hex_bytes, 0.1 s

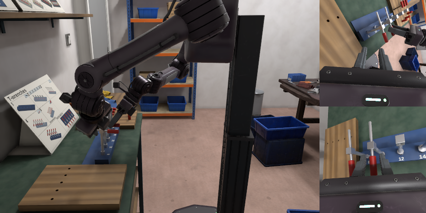R -205 430 969, -61 74 -28, -3 33 94, 30. L -206 350 762, -10 69 71, 51 -58 64, 27. Base. Camera 568, 0 34 94, 100 1 0

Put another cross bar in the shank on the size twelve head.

807831754800800800B90800800800800800800C1D800800800
